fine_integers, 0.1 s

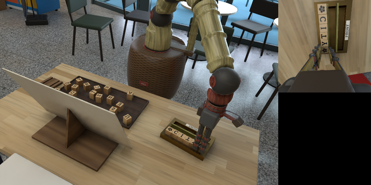R 651 423 53, 0 -1 -100, -98 20 0, 25. Base. Camera 1265 405 668, -75 -30 -59, -42 90 7
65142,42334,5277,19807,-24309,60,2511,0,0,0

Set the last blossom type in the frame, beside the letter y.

65153,42371,4951,19818,-24323,67,28,6,5,0
